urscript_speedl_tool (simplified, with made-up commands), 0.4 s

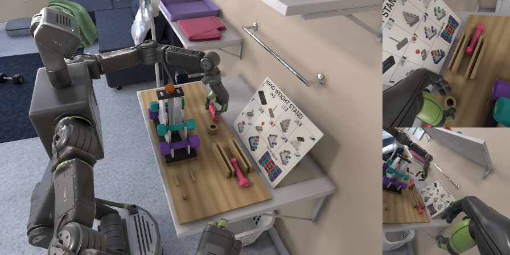R 48 592 291, 18 88 44, 32 -47 82, 33, tips 15 23 124, 24 71 126, 6 71 126, -10 40 66, -21 39 60. L 90 764 992, -37 93 5, -88 -37 29, 32, tips 15 -24 124, 24 -70 125, 6 -70 125, -10 -40 66, -22 -39 60. Base. Camera 953, 0 66 75, 100 1 0

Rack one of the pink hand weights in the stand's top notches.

right: speedl(in_tool([0.000, 0.000, 0.000, 0.00, 0.00, 0.00]), a=5)
right: rq_move(168)
right: set_thumb([0.000, 0.000, 0.000])
right: set_index([0.000, 0.000, 0.000])
right: set_middle([0.000, 0.000, 0.000])
right: set_ring([0.000, 0.000, 0.000])
right: set_little([0.000, 0.000, 0.000])
left: speedl(in_tool([-0.208, 0.003, 0.089, 0.43, 0.10, -0.52]), a=5)
left: rq_move(171)
left: set_thumb([0.000, 0.000, 0.000])
left: set_index([0.000, 0.000, 0.000])
left: set_middle([0.000, 0.000, 0.000])
left: set_ring([0.000, 0.000, 0.000])
left: set_little([0.000, 0.000, 0.000])
set_base([0.000, 0.000, 0.000])
